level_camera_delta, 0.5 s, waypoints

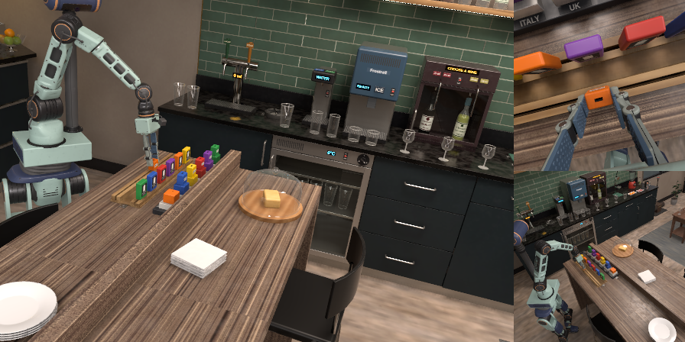R -341 773 1846, 17 98 -5, -28 0 -96, 39. Base. Camera 842, 5 39 92, 99 -12 0

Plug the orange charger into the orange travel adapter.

R500494500500500500491 B500500500
